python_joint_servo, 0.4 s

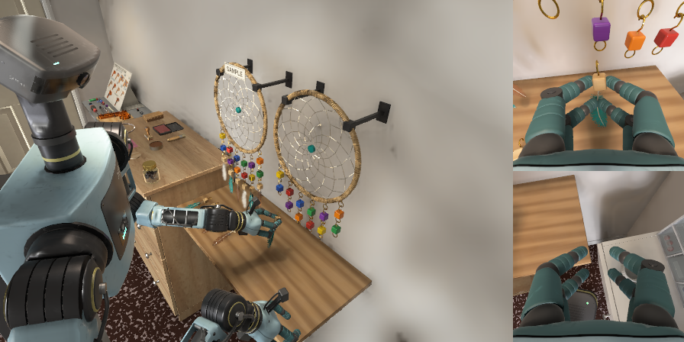R joints -6 40 -26 133 10 -70 125, 436 -175 162, 63 12 -77, 19 -98 0, 29, tips 19 -22 131, 19 23 131, -19 22 131, -19 -22 131. L joints -8 15 -25 111 -38 -52 146, 523 196 148, 88 19 -44, 22 -98 1, 12, tips 19 15 130, 19 -13 130, -19 -8 128, -19 6 128. Torso joints 866. Base. Camera 268 -566 874, 21 82 -54, 97 -25 -1
right.servo_j([-0.113, 0.700, -0.460, 2.315, 0.176, -1.223, 2.184])
right.gripper.move(0.029)
right.move_thumb(0.019, -0.022, 0.131)
right.move_index(0.019, 0.023, 0.131)
right.move_middle(-0.019, 0.022, 0.131)
right.move_ring(-0.019, -0.022, 0.131)
left.servo_j([-0.139, 0.261, -0.438, 1.938, -0.671, -0.908, 2.554])
left.gripper.move(0.012)
left.move_thumb(0.019, 0.015, 0.130)
left.move_index(0.019, -0.013, 0.130)
left.move_middle(-0.019, -0.008, 0.128)
left.move_ring(-0.019, 0.006, 0.128)
torso.move(0.866)
base.move(0.000, 0.000, 0.000)

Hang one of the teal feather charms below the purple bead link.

right.servo_j([-0.114, 0.700, -0.460, 2.316, 0.176, -1.222, 2.185])
left.servo_j([-0.133, 0.259, -0.440, 1.921, -0.700, -0.885, 2.573])
left.gripper.move(0.000)
left.move_thumb(0.019, 0.002, 0.125)
left.move_index(0.019, 0.010, 0.118)
left.move_middle(-0.019, 0.003, 0.122)
left.move_ring(-0.019, -0.006, 0.122)
